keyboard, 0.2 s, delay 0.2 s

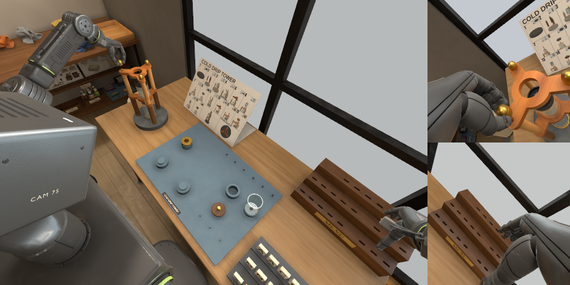R 426 484 130, 0 100 0, 66 0 75, 81, tips 13 -10 103, 18 89 104, 3 90 105, -11 90 102, -24 88 86. L -394 466 805, 0 100 -2, -45 -1 -89, 12, tips 13 -26 105, 20 -51 105, 5 -50 105, -9 -36 47, -18 -35 43. Base. Camera 820, 2 78 62, 100 -3 0

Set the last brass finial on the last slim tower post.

L> a1 x12
